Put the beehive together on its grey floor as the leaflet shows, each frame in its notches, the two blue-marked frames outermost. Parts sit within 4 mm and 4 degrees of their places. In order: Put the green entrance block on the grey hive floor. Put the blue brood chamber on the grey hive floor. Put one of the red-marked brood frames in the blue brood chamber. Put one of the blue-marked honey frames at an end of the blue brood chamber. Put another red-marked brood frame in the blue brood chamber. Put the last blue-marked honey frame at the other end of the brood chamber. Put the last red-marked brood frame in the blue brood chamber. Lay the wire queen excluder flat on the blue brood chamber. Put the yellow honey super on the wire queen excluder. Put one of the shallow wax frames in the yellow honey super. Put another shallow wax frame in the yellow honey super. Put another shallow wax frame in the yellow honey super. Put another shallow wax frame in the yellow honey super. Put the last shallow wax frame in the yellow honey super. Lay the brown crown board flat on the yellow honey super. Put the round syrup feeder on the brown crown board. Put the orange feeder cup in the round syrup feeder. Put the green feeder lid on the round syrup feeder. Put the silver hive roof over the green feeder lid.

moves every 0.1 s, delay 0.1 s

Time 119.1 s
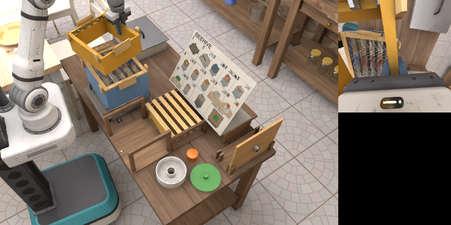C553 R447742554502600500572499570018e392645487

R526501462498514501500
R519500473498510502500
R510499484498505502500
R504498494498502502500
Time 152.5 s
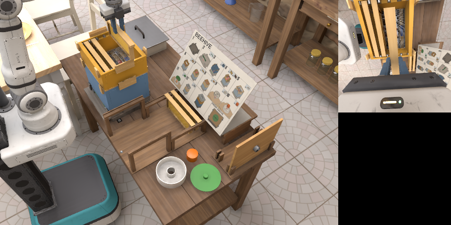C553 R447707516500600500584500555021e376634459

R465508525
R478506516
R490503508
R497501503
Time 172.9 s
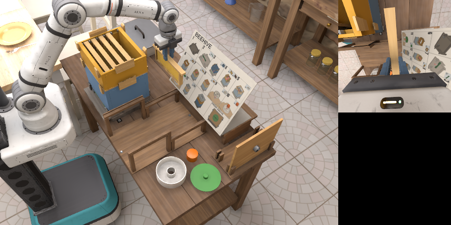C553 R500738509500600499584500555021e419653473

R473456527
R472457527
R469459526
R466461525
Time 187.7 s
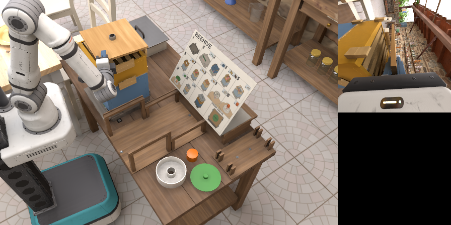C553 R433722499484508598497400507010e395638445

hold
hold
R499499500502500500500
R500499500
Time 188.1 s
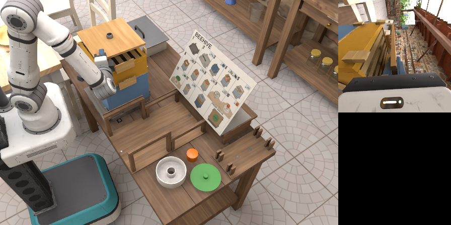C553 R431723500482509598495400508010e394637446

hold
hold
hold
R500505500502498500500
R499511500502496500500
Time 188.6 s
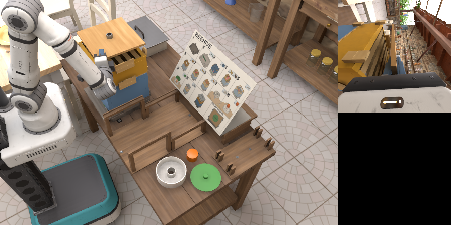C553 R431723500482508598495400507010e394637446

R500516500502496500500
R500516500501497500500
R500515500
R500514500
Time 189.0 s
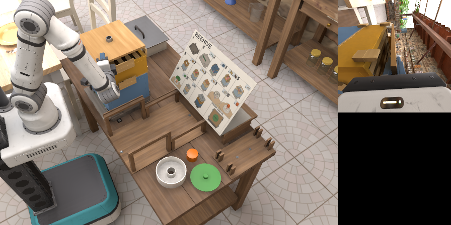C553 R431729500477507597495400506010e403641446

R500513500
R499510500
R499505500
hold
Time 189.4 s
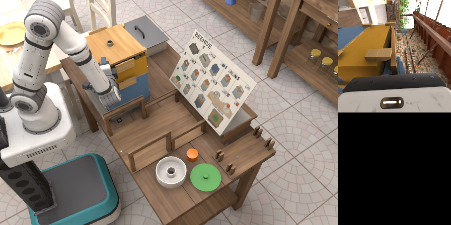C553 R431734500477507597495400506010e409644446

R500499500
hold
R500500500500500500510
R500500500500500500505
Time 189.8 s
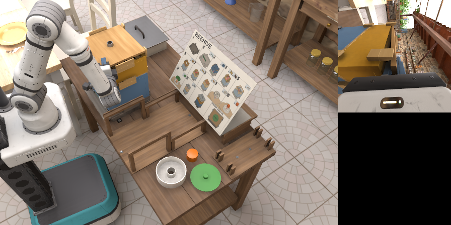C553 R431735500477507597495400506010e410644446

hold
hold
R500499499
R503499495
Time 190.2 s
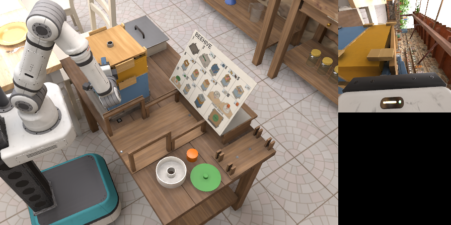C553 R431735500477507597495400506015e410644446

R507500489
R511500482
R514500479
R515499478
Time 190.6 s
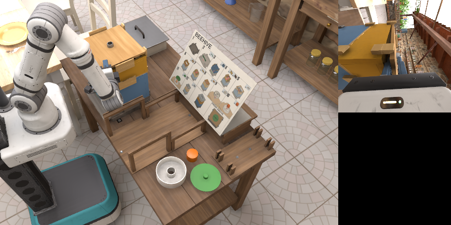C553 R434735495477507597495400506015e411645443

R515500478
R516501477499500500500
R518503474497500499500
R522510471492500498500
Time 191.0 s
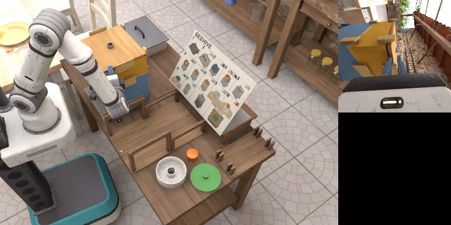C553 R441735485477508597495400507015e413646438

R526518468486500496540
R529522465483500495540
R530522463482500495540
R531522462481500495540
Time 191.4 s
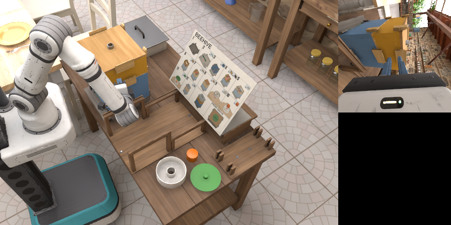C553 R451742471477528593490404526022e415648433

R532522461481500495532
R532522460481500495500
R533521458481500495500
R533522458481500495500
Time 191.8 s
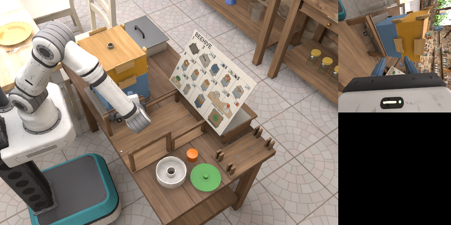C553 R464751455480553582484415551057e417651429

R533523459481500495500
R533524460481499494500
R532524460481499494500
R531526462481500494500
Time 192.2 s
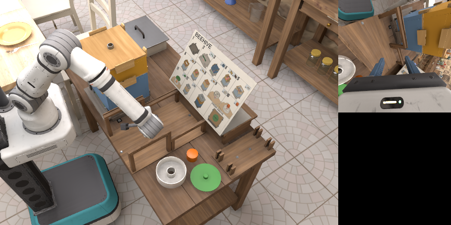C553 R478761437483574565478433571058e422655425

R531527463481500494500
R530530466481499495500
R529532468481499495500
R527536472481499494500
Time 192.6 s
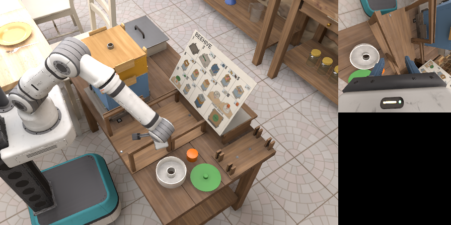C553 R490773422488589544474455585058e428660423

R525538475481499494500
R522541479481499494500
R519543483481499494500
R514542488483499494500
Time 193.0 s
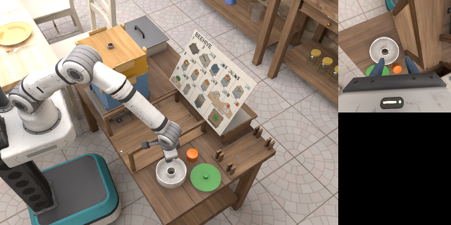C553 R500789411495598518470481594058e435668423

R510537493486499495500
R506525497491500497500
R503513500495500498500
hold
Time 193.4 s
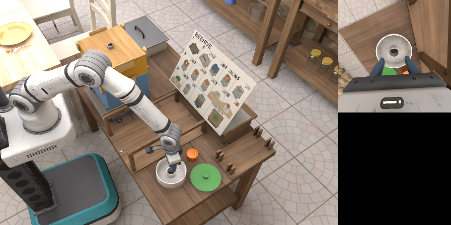C553 R503802408500600502469498595058e442675425

hold
hold
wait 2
R499507500
R499516499
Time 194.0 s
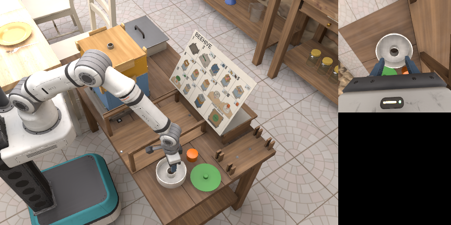C553 R503802408501600501469500595058e442675426

R500527499499500501500
R500533499
R500533500
R499529500
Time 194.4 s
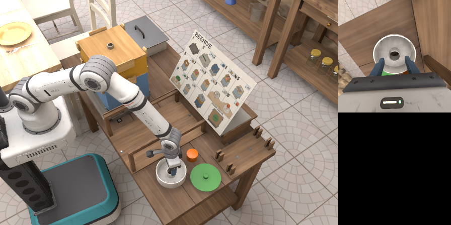C553 R503812408500600500469500595058e446681425

R500523500
R500517500
R500509500
hold
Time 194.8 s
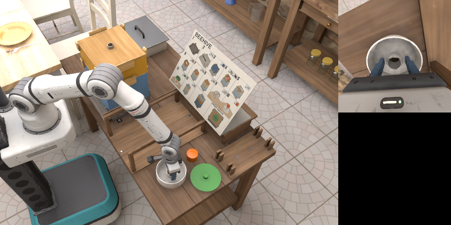C553 R503822408500600500469500595058e450688424

hold
R500500500500500500474
hold
hold
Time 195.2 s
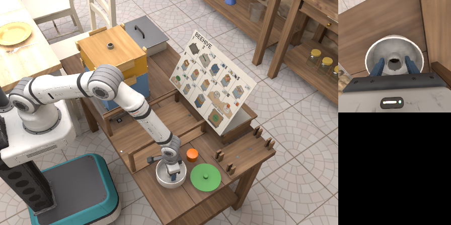C553 R503823408500600500469500595057e450689424

hold
hold
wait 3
R500493500
R500483500
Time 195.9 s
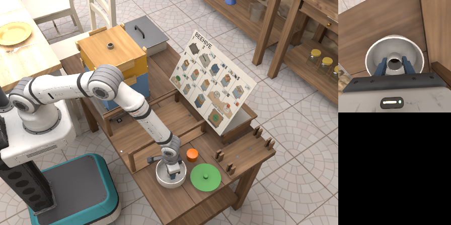C553 R503823408500600500469500595043e450689424

R500468499
R501456499
R501448499
R502444499
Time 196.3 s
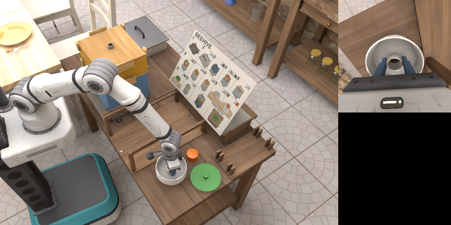C553 R503812408500600500469500595043e446681425

R502443500
R501444502
R498445507
R495446512
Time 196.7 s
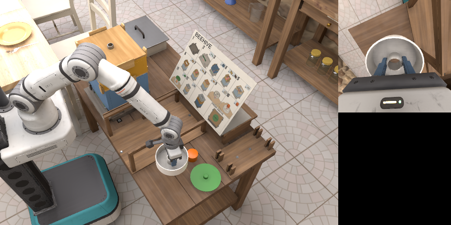C553 R504788408500600500469500595043e437668428

R491448519
R487451524
R484455529
R481459533
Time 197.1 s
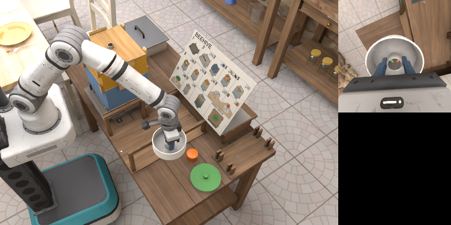C553 R501767415500600500469500595043e425656434

R479463536
R477465538
R476467539
R475470541
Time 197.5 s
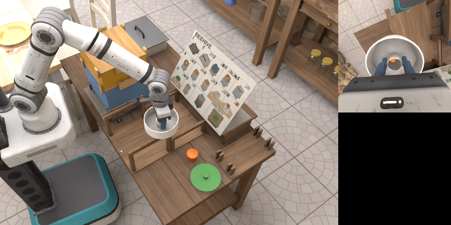C553 R493751430500600499469501595043e412645442

R475472542
R474473542
R474475543501500500500
R473477544
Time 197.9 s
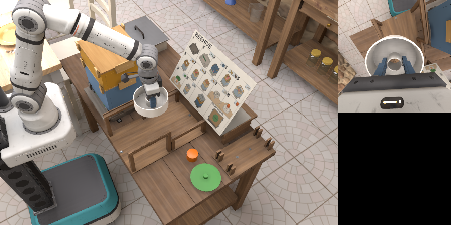C553 R483739447500600499469501595043e398639449

R473479544
R472480545
R472482545
R471484546
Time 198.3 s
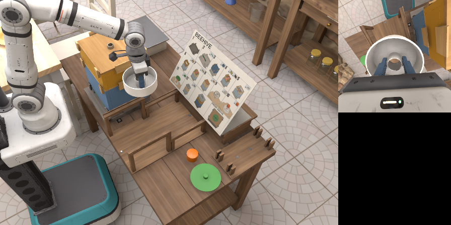C553 R472730465501600500469500595043e386635453

R472486547
R471489547
R471492547
R470494548
